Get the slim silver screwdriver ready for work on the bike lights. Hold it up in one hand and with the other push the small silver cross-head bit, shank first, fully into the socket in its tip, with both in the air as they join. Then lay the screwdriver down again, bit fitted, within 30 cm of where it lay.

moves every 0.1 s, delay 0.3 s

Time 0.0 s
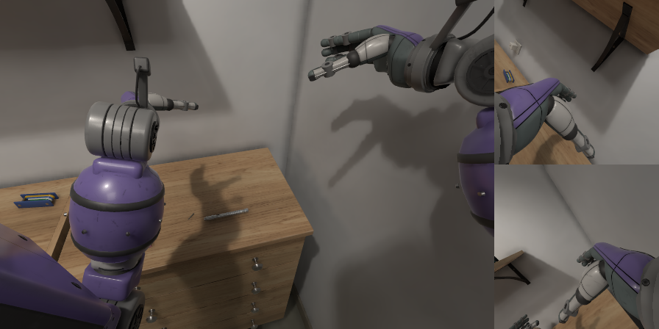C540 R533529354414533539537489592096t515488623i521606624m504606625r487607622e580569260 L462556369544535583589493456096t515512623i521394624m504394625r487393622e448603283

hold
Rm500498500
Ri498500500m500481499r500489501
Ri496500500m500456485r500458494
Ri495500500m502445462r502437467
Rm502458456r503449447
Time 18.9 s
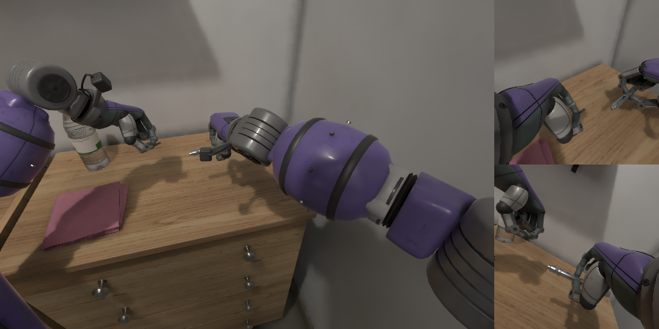C540 R484579366474588539472455585001t518534607i520555609m506545562r490543556e555546273 L451579359547587483498482402000t518461606i519449608m506455563r490457556e399568285

R490500497 L510500504496501497500i502512492
R495501498501500500500 Lt500492496i501508495r500500499
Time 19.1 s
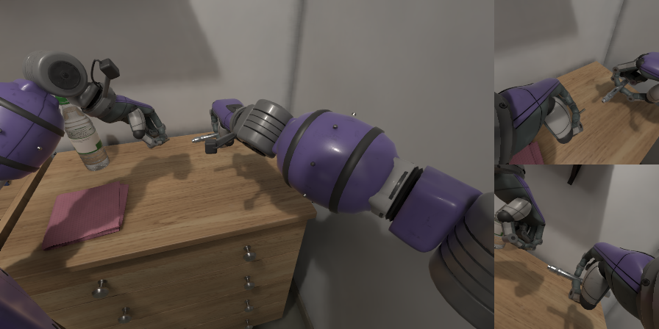C540 R483574369473585546470448580001t518534607i520555609m506545562r490543556e554546273 L455577360550582474493474404000t518461606i519449608m506455563r490457556e400565289

R499500499
hold
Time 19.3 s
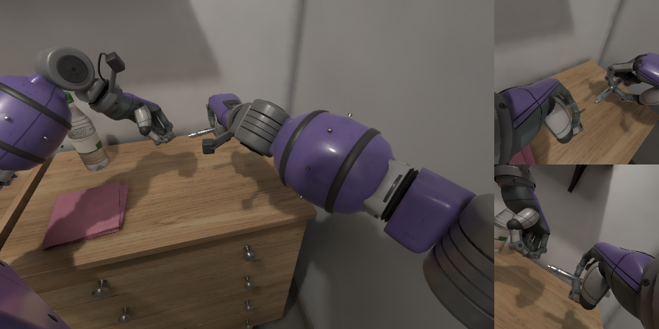C540 R481574369472583549470444577001t518534607i520555609m506545562r490543556e553548272 L458577361553579469491469405000t518461606i519449608m506455563r490457556e401564291

R500500500 Li500507495
hold
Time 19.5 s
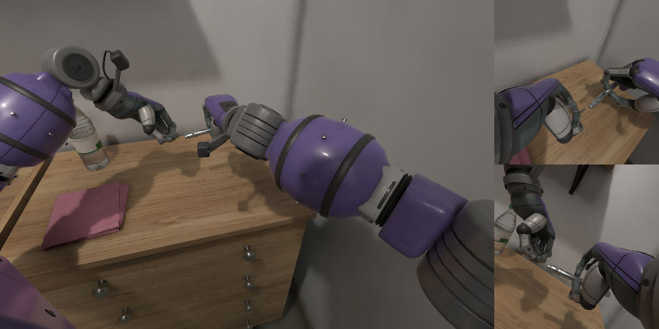C540 R480574369472583549470444577001t518534607i520555609m506545562r490543556e553548272 L459577361553579469490469405000t518461606i520449608m506455563r490457555e401564291

hold
L501500500501499506500
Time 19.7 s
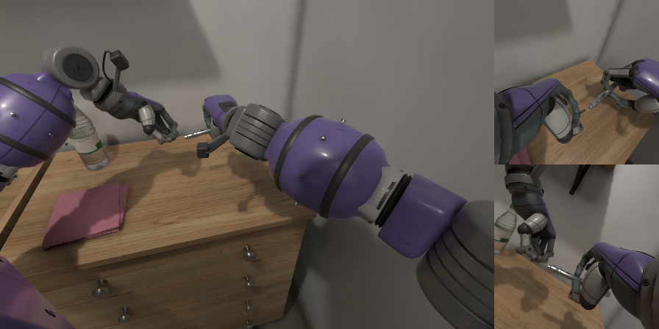C540 R480574369472583549470444577001t518534607i520555609m506545562r490543556e553548272 L459577361553579469490469405000t518461606i521449608m506455563r490457555e401564291

L503501500502499511500t501497498i497503498m500500501r500500502
L504501500502498513500m500500503r500501503
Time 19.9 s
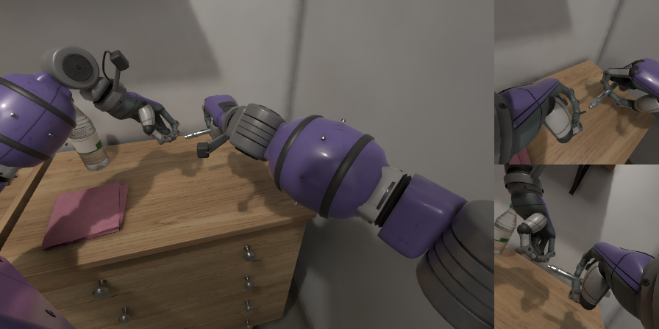C540 R480574369472583549470444577001t518534607i520555609m506545562r490543556e553548272 L459577361553579469490470405000t517460606i523450608m506455563r490457555e401564291

L504502500502498513500
L503501500502499508500m500501503r500501503
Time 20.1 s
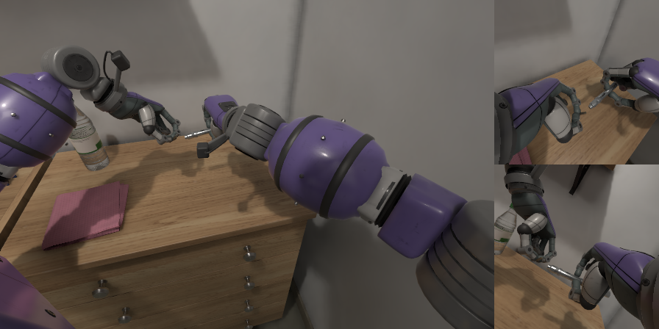C540 R480574369472583549470444577001t518534607i520555609m506545562r490543556e553548272 L459577361549582470493470405000t517460606i523450608m506455563r490457555e400561292

L503500501
Lt502495497i501504497
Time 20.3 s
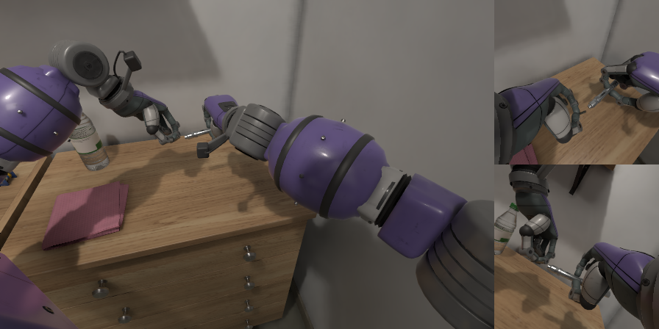C540 R480574369472583549470444577001t518534607i520555609m506545562r490543556e553548272 L460578361541587472497471404000t517461606i520449608m506455565r490457557e400558294

hold
hold
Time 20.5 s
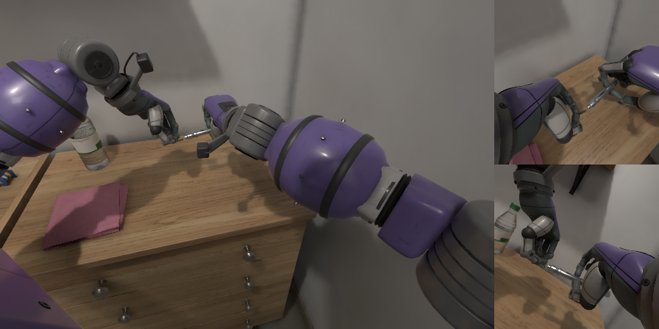C540 R480574369472583549470444577001t518534607i520555609m506545562r490543556e553548272 L460578361537589473499472404000t517461606i519449608m506456566r490458559e400558295

Lt502494497i501505496m500500499r500500499
hold
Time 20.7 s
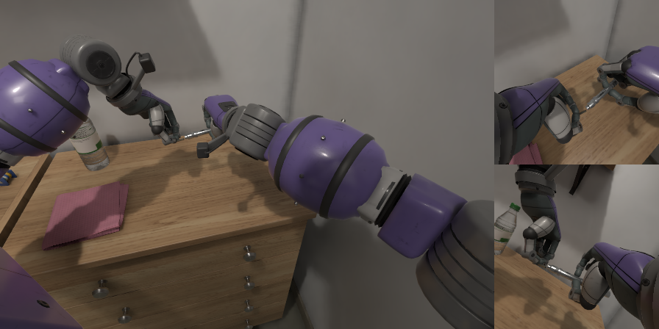C540 R480574369472583549470444577001t518534607i520555609m506545562r490543556e553548272 L460578362537589473499472404000t517461606i520449608m506456567r490458559e400558295

Lt502493497i501507496m500499498r500500498
hold
